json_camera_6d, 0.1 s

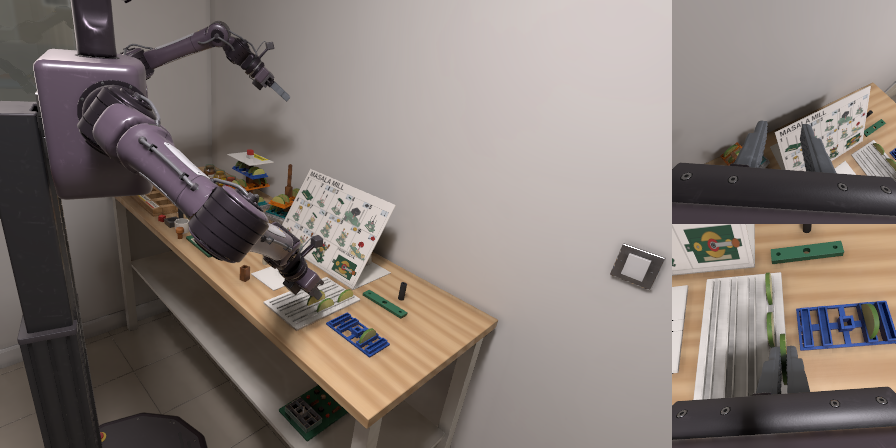R -54 186 1119, 36 59 72, 68 36 -63, 6. L -175 -445 1453, 70 58 41, 19 41 -89, 37. Base. Camera 721, 10 -91 -40
{"right": {"position": [-0.054, 0.186, 1.119], "rotation": [0.633, -0.725, 0.272, 0.684, 0.360, -0.634], "gripper": 0.006}, "left": {"position": [-0.175, -0.445, 1.453], "rotation": [0.686, -0.705, -0.182, 0.185, 0.411, -0.893], "gripper": 0.037}, "base": [0.000, 0.000, 0.000]}

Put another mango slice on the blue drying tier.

{"right": {"position": [-0.010, 0.204, 1.122], "rotation": [0.633, -0.724, 0.272, 0.684, 0.360, -0.634], "gripper": 0.007}, "left": {"position": [-0.174, -0.444, 1.454], "rotation": [0.685, -0.705, -0.182, 0.185, 0.410, -0.893], "gripper": 0.037}, "base": [0.000, 0.000, 0.000]}
